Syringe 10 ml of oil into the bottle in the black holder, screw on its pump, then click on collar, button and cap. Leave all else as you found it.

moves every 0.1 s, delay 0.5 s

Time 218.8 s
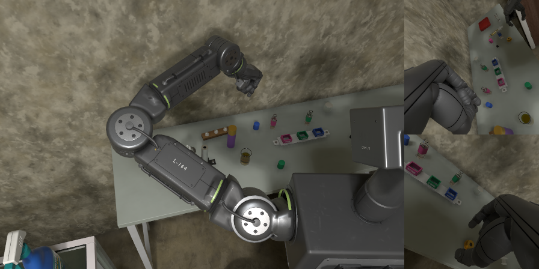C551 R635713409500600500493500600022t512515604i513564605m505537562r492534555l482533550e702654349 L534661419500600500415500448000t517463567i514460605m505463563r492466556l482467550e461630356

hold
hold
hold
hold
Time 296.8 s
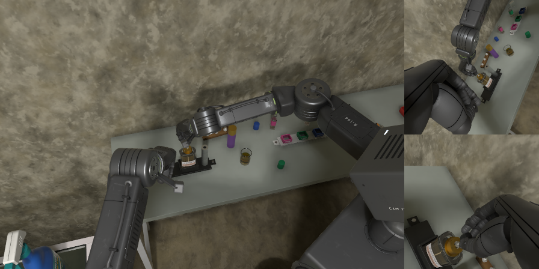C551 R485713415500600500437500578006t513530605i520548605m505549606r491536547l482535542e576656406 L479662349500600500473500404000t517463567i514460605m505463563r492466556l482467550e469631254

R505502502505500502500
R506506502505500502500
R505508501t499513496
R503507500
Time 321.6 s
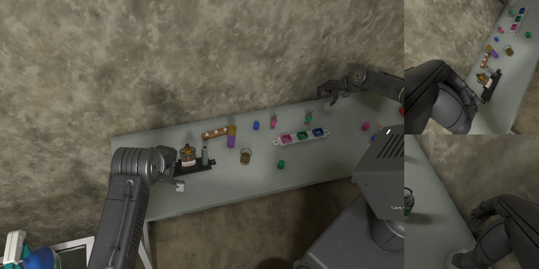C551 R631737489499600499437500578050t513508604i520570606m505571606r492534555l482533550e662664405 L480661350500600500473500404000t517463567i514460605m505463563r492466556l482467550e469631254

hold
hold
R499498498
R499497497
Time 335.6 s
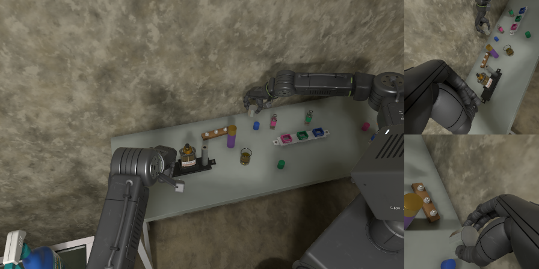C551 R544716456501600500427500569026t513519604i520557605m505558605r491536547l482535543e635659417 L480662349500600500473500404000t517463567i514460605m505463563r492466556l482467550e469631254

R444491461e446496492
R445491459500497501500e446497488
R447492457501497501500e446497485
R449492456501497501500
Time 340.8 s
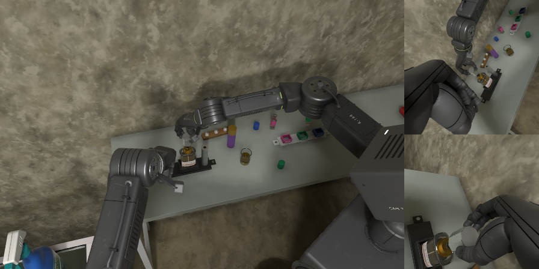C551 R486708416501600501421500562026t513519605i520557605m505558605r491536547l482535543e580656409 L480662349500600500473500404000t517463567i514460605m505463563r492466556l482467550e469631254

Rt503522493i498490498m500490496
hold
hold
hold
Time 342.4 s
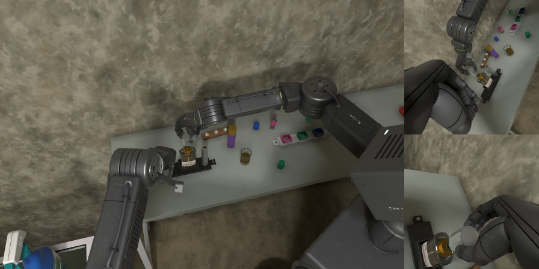C551 R486708416501600501421500562026t514519604i520558606m506558605r491536547l482535543e580656409 L480662349500600500473500404000t517463567i514460605m505463563r492466556l482467550e469631254

Rt500521494i498489497
hold
hold
hold
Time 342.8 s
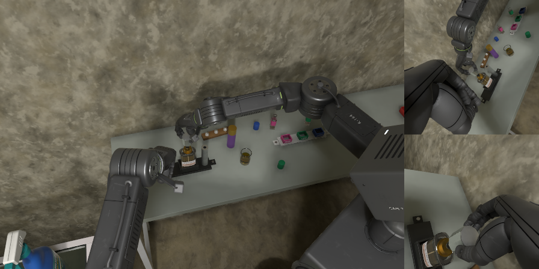C551 R486708416501600501421500562026t514519604i520558606m506558605r491536547l482535543e580656409 L480662349500600500473500404000t517463567i514460605m505463563r492466556l482467550e469631254

hold
hold
hold
hold
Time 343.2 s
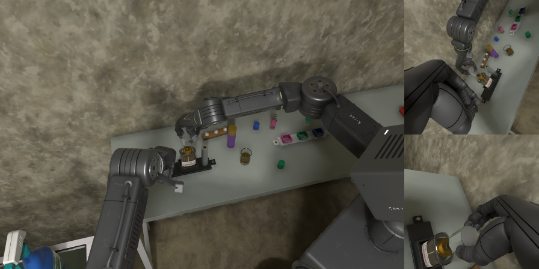C551 R486708416501600501421500562026t513519604i519558606m506559605r491536547l482535543e580656409 L480662349500600500473500404000t517463567i514460605m505463563r492466556l482467550e469631254

hold
hold
hold
hold
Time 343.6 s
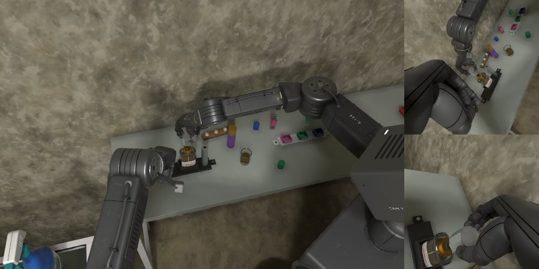C551 R486708416501600501421500562026t513519604i519558606m506559605r491536547l482535543e580656409 L480662349500600500473500404000t517463567i514460605m505463563r492466556l482467550e469631254

hold
hold
hold
hold
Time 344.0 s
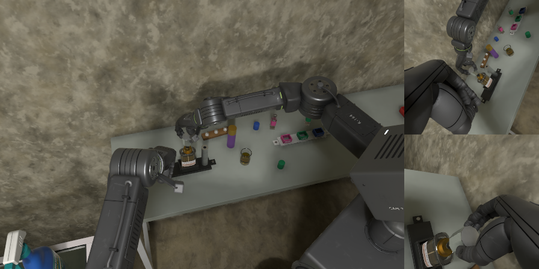C551 R486708416501600501421500562026t513519604i519558606m506559605r491536547l482535543e580656409 L480662349500600500473500404000t517463567i514460605m505463563r492466556l482467550e469631254

hold
hold
hold
hold
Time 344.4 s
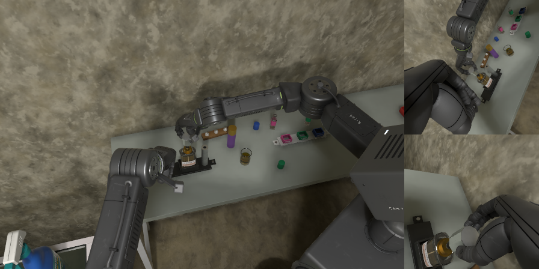C551 R486708416501600501421500562026t513519604i519558606m506559605r491536547l482535543e580656409 L480662349500600500473500404000t517463567i514460605m505463563r492466556l482467550e469631254

hold
hold
hold
hold
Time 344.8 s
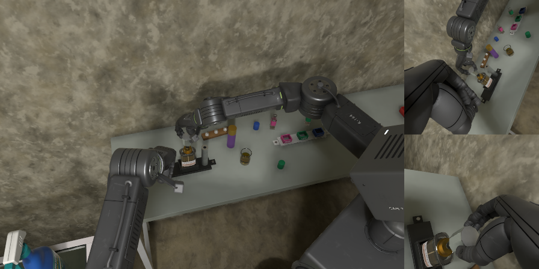C551 R486708416501600501421500562026t513519604i519558606m506559605r491536547l482535543e580656409 L480662349500600500473500404000t517463567i514460605m505463563r492466556l482467550e469631254

hold
hold
hold
hold
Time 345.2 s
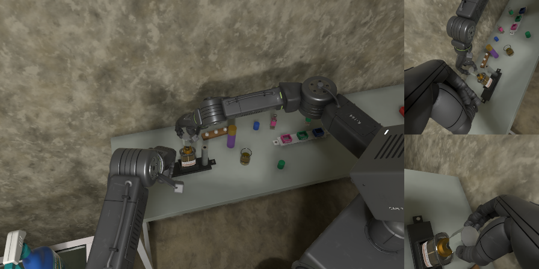C551 R486708416501600501421500562026t513519604i519558606m506559605r491536547l482535543e580656409 L480662349500600500473500404000t517463567i514460605m505463563r492466556l482467550e469631254

hold
hold
hold
hold
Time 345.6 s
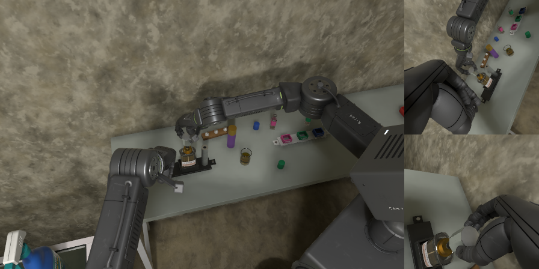C551 R486708416501600501421500562026t513519604i519558606m506559605r491536547l482535543e580656409 L480662349500600500473500404000t517463567i514460605m505463563r492466556l482467550e469631254

hold
hold
hold
hold
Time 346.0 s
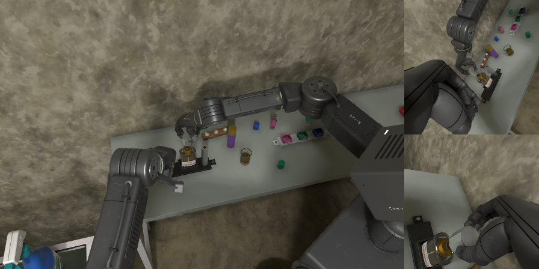C551 R486708416501600501421500562026t513519604i519558606m506559605r491536547l482535543e580656409 L480662349500600500473500404000t517463567i514460605m505463563r492466556l482467550e469631254

hold
hold
hold
hold
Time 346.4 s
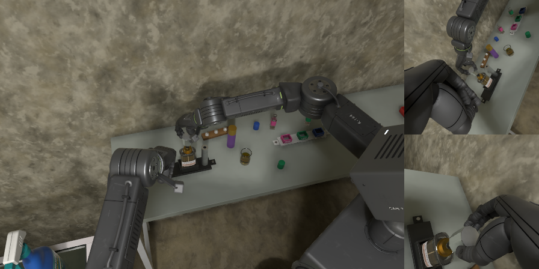C551 R486708416501600501421500562026t513519604i519558606m506559605r491536547l482535543e580656409 L480662349500600500473500404000t517463567i514460605m505463563r492466556l482467550e469631254

hold
hold
hold
hold
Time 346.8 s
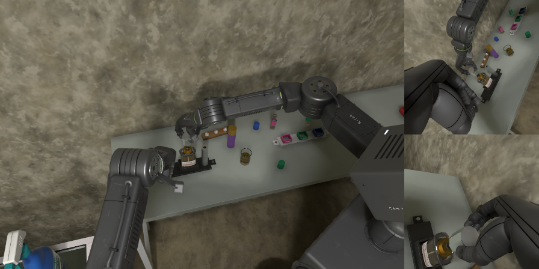C551 R486708416501600501421500562026t513519604i519558606m506559605r491536547l482535543e580656409 L480662349500600500473500404000t517463567i514460605m505463563r492466556l482467550e469631254

hold
hold
hold
hold
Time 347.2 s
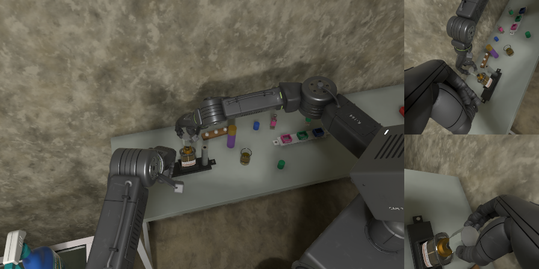C551 R486708416501600501421500562026t513519604i519558606m506559605r491536547l482535543e580656409 L480662349500600500473500404000t517463567i514460605m505463563r492466556l482467550e469631254

hold
hold
hold
hold
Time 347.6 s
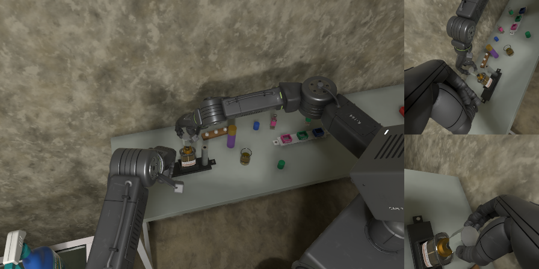C551 R486708416501600501421500562026t513519604i519558606m506559605r491536547l482535543e580656409 L480662349500600500473500404000t517463567i514460605m505463563r492466556l482467550e469631254

hold
hold
hold
hold
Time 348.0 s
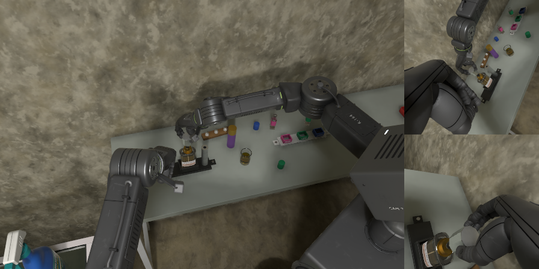C551 R486708416501600501421500562026t513519604i519558606m506559605r491536547l482535543e580656409 L480662349500600500473500404000t517463567i514460605m505463563r492466556l482467550e469631254

hold
hold
hold
hold
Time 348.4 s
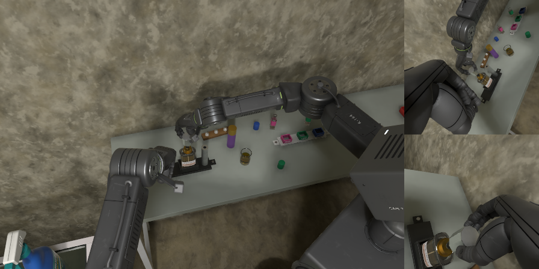C551 R486708416501600501421500562026t513519604i519558606m506559605r491536547l482535543e580656409 L480662349500600500473500404000t517463567i514460605m505463563r492466556l482467550e469631254

hold
hold
hold
hold
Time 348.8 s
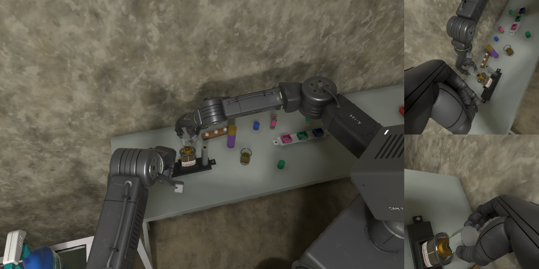C551 R486708416501600501421500562026t513519604i519558606m506559605r491536547l482535543e580656409 L480662349500600500473500404000t517463567i514460605m505463563r492466556l482467550e469631254

hold
hold
Ri500490497m499490497
hold
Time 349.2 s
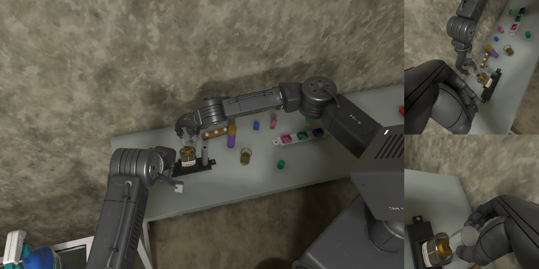C551 R486708416501600501421500562026t513519604i519558606m506559605r491536547l482535543e580656409 L480662349500600500473500404000t517463567i514460605m505463563r492466556l482467550e469631254

hold
hold
hold
hold
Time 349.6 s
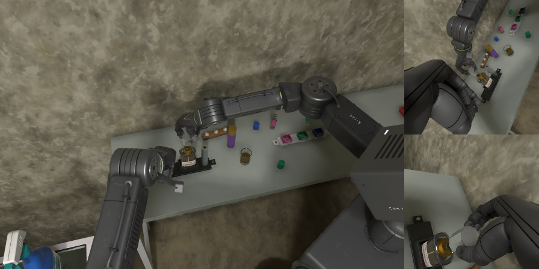C551 R486708416501600501421500562026t513519604i519558606m506559605r491536547l482535543e580656409 L480662349500600500473500404000t517463567i514460605m505463563r492466556l482467550e469631254

hold
hold
hold
hold
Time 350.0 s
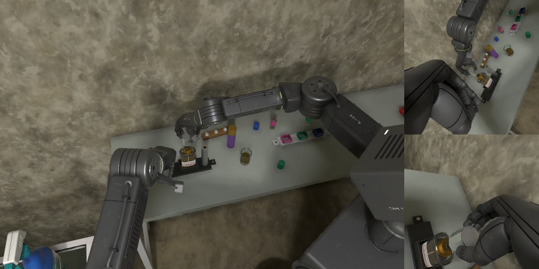C551 R486708416501600501421500562026t513519604i521557605m505559605r491536547l482535543e580656409 L480662349500600500473500404000t517463567i514460605m505463563r492466556l482467550e469631254

hold
R501507499
R501515499
R501520499
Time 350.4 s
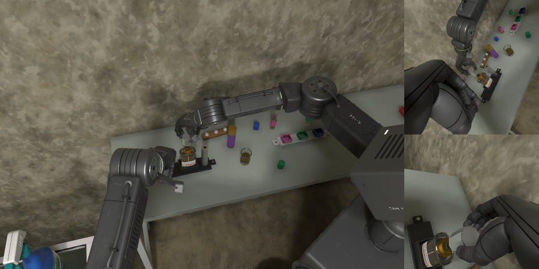C551 R486708416501600501421500562026t513519604i521557605m505559605r491536547l482535543e580656409 L480662349500600500473500404000t517463567i514460605m505463563r492466556l482467550e469631254

R501518500
R502511500
hold
hold
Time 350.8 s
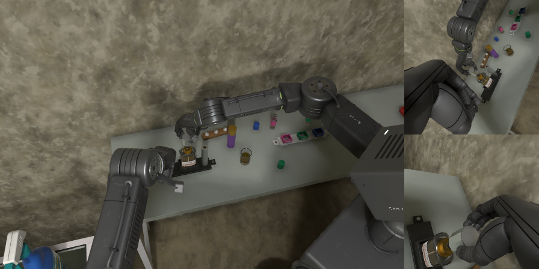C551 R486709416501600501421500562026t513519604i521557605m505559605r491536547l482535543e580657409 L480662349500600500473500404000t517463567i514460605m505463563r492466556l482467550e469631254

hold
hold
hold
hold
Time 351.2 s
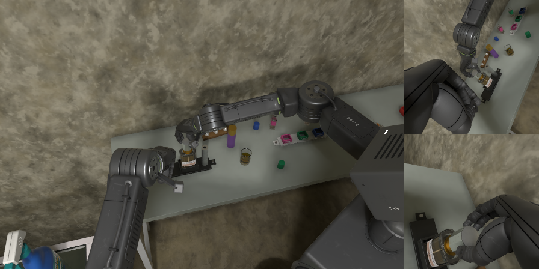C551 R486715416501600501421500562026t513519604i521557605m505559605r491536547l482535543e580660409 L479662349500600500473500404000t517463567i514460605m505463563r492466556l482467550e469631254

hold
hold
R501500499499500501500
R501501499t503521493i498490497
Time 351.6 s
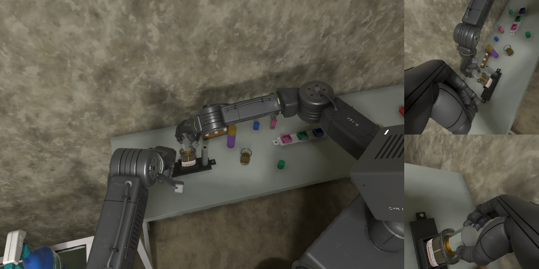C551 R486715416501600501421500562026t513519604i521557605m505559605r491536547l482535543e580660409 L480662349500600500473500404000t517463567i514460605m505463563r492466556l482467550e469631254

R500503499
R501504499499500501500
R501505499
R502505500
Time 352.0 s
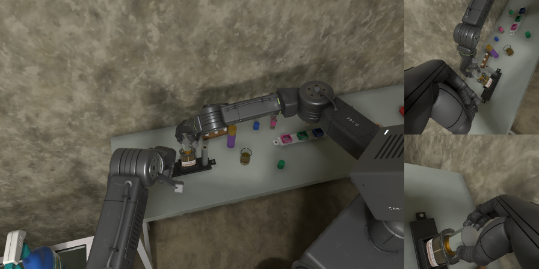C551 R486715416501600501421500562026t513519604i521557605m505559605r491536547l482535543e580660409 L480662349500600500473500404000t517463567i514460605m505463563r492466556l482467550e469631254

R502507500e499502499
R502499500e498500499
R502498501
hold
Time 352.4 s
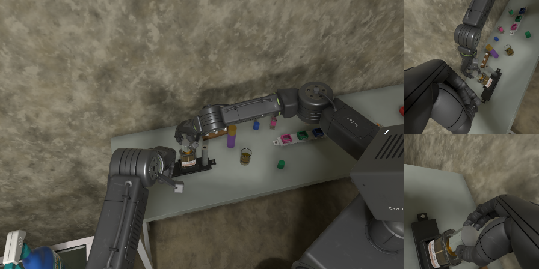C551 R486716415500600499421500562026t514519604i520558605m505559605r491536547l482535543e580661409 L480662349500600500473500404000t517463567i514460605m505463563r492466556l482467550e469631254

hold
hold
Rt501520494i498489497
hold
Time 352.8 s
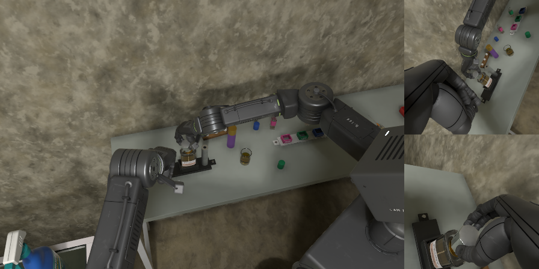C551 R486716415499600499421500561026t514519604i520558605m505559605r491536547l482535543e580661409 L480661349500600500473500404000t517463567i514460605m505463563r492466556l482467550e469631254

hold
hold
hold
hold
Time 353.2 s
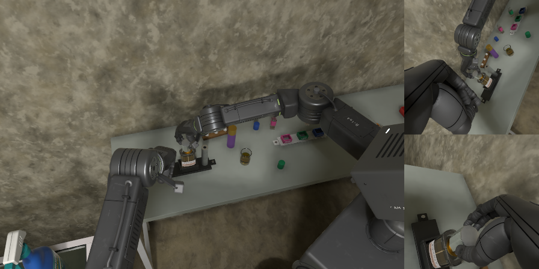C551 R486716415499600499421500562026t514519604i520558605m505559605r491536547l482535543e580661409 L480662349500600500473500404000t517463567i514460605m505463563r492466556l482467550e469631254

R502497500
R502494500
hold
hold
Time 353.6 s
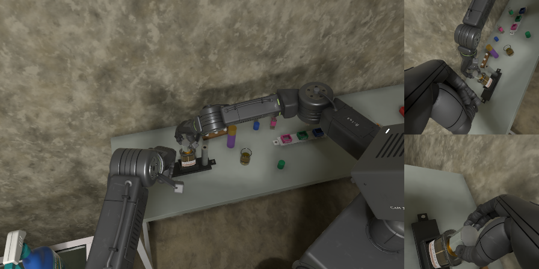C551 R486716415499600499421500562026t514519604i520558605m505559605r491536547l482535543e580661409 L480662349500600500473500404000t517463567i514460605m505463563r492466556l482467550e469631254

hold
Rt500520494
hold
hold
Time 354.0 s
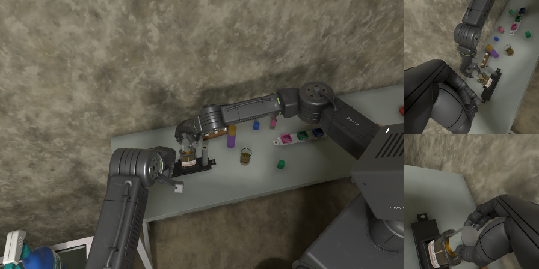C551 R486715415500600499421500562026t514519604i520558605m505559605r491536547l482535543e580661409 L479662349500600500473500404000t517463567i514460605m505463563r492466556l482467550e469631254

hold
hold
hold
hold
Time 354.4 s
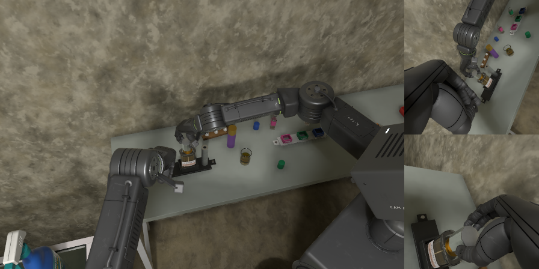C551 R486715415500600499421500562026t513519604i520558605m505559605r491536547l482535543e580661409 L480662349500600500473500404000t517463567i514460605m505463563r492466556l482467550e469631254

hold
hold
hold
hold
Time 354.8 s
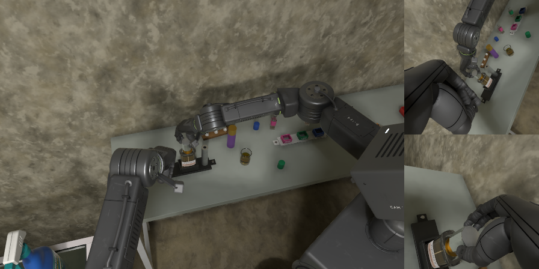C551 R486715415500600499421500562026t513519604i520558605m505559605r491536547l482535543e580661409 L479662349500600500473500404000t517463567i514460605m505463563r492466556l482467550e469631254

hold
hold
hold
hold
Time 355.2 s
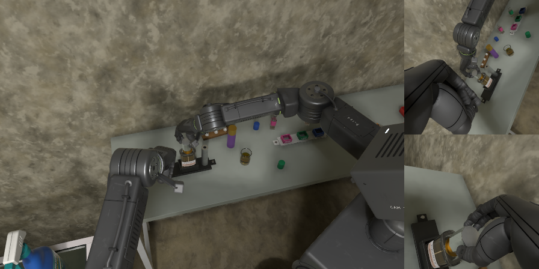C551 R486715415500600499421500562026t513519604i520558605m505559605r491536547l482535543e580661409 L480662349500600500473500404000t517463567i514460605m505463563r492466556l482467550e469631254

hold
hold
hold
hold
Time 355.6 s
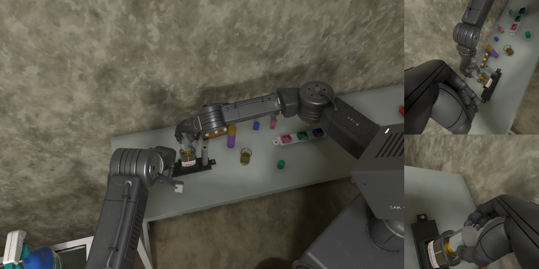C551 R486715415500600499421500562026t513519604i520558605m505559605r491536547l482535543e580661409 L480662349500600500473500404000t517463567i514460605m505463563r492466556l482467550e469631254

hold
hold
hold
hold
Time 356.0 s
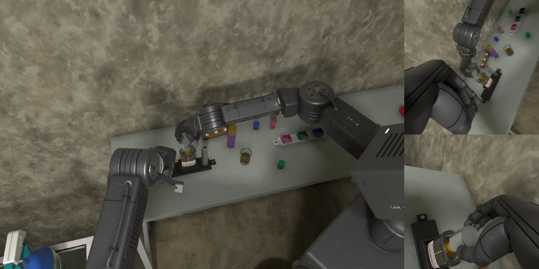C551 R486715415500600499421500562026t513519604i520558605m505559605r491536547l482535543e580661409 L480662349500600500473500404000t517463567i514460605m505463563r492466556l482467550e469631254

hold
hold
hold
hold
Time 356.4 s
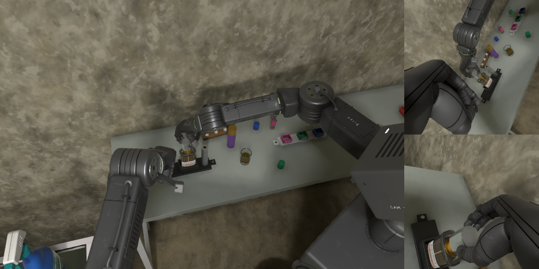C551 R486715415500600499421500562026t513519604i520558605m505559605r491536547l482535543e580661409 L480662349500600500473500404000t517463567i514460605m505463563r492466556l482467550e469631254

hold
hold
hold
hold
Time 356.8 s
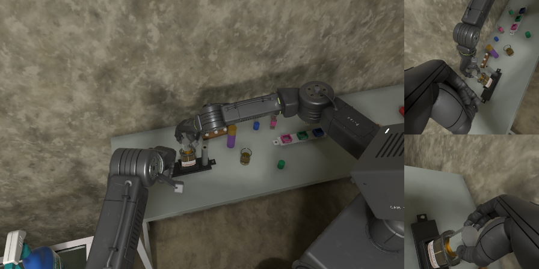C551 R486715415500600499421500562026t513519604i520558605m505559605r491536547l482535543e580661409 L480662349500600500473500404000t517463567i514460605m505463563r492466556l482467550e469631254

hold
hold
hold
hold
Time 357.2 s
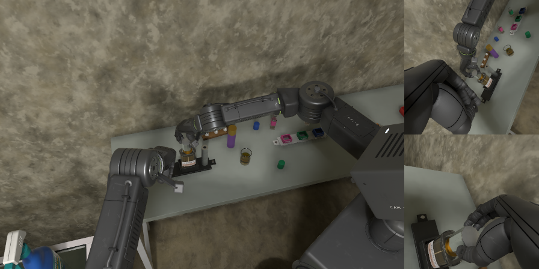C551 R486715415500600499421500562026t513519604i520558605m505559605r491536547l482535543e580661409 L480662349500600500473500404000t517463567i514460605m505463563r492466556l482467550e469631254

hold
hold
hold
Rt502520495m500489496
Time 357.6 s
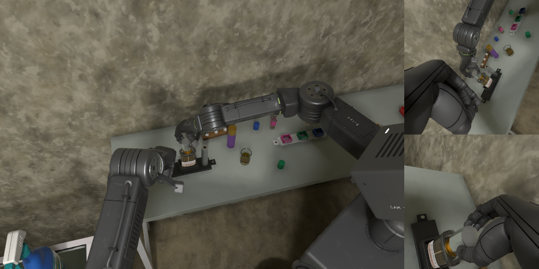C551 R486715415500600499421500562026t513519604i520558605m505559605r491536547l482535543e580661409 L480662349500600500473500404000t517463567i514460605m505463563r492466556l482467550e469631254

hold
hold
hold
hold
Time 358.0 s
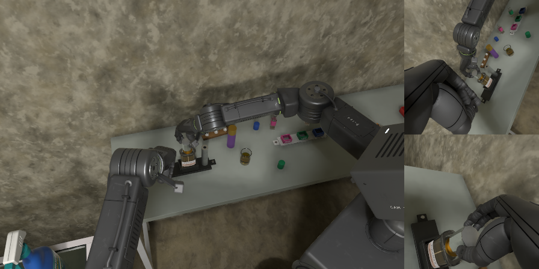C551 R486715415500600499421500562026t513519604i520558605m505559605r491536547l482535543e580661409 L480662349500600500473500404000t517463567i514460605m505463563r492466556l482467550e469631254

hold
hold
hold
hold
